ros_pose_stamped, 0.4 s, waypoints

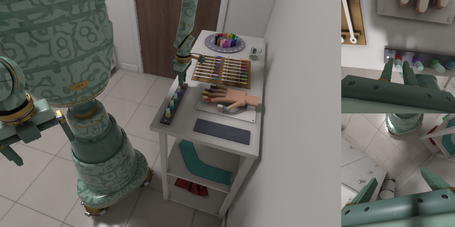R 380 -154 1059, 0 0 -100, 0 100 0, 110. L 162 455 854, 0 0 -100, 48 -88 0, 25. Base. Camera 800 -73 1486, -56 40 -72, 59 81 0
right_pose: {position: {x: 0.3801, y: -0.1539, z: 1.0593}, orientation: {x: 0.000, y: -1.000, z: 0.000, w: 0.001}}
right_gripper: {position: 0.1100}
left_pose: {position: {x: 0.1621, y: 0.4546, z: 0.8538}, orientation: {x: -0.969, y: -0.249, z: -0.001, w: 0.001}}
left_gripper: {position: 0.0245}
base: {forward: 0.0000, left: 0.0000, turn_left: 0.000}

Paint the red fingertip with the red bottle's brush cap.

left_pose: {position: {x: 0.1622, y: 0.4547, z: 0.8542}, orientation: {x: -0.970, y: -0.243, z: -0.002, w: 0.001}}
left_gripper: {position: 0.0065}
base: {forward: 0.0001, left: 0.0000, turn_left: -0.001}
